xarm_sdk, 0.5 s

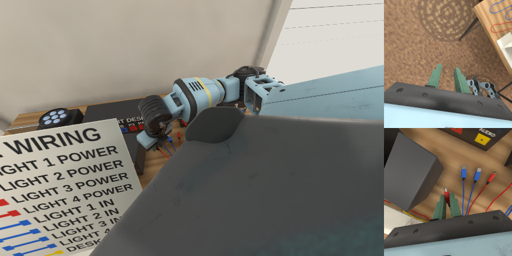R 433 -275 94, 26 -3 -97, -12 -99 0, 10. L 288 570 332, 35 0 -94, -1 -100 0, 30. Base. Head -58 48. Camera 139 -67 566, 36 -57 -74, -85 -53 0
right.set_servo_cartesian([433.2, -275.2, 93.7, -179.9, -15.1, -7.0])
right.set_gripper_position(81)
left.set_servo_cartesian([288.1, 570.1, 331.8, -179.7, -20.2, -0.4])
left.set_gripper_position(234)
base.move(0.0, 0.0, 0.0)
head.move(-57.9, 48.0)

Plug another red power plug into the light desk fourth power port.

right.set_servo_cartesian([519.2, -323.6, 114.0, -179.8, -14.9, -39.0])
right.set_gripper_position(4)
left.set_servo_cartesian([288.3, 570.2, 331.5, -179.7, -20.2, -0.5])
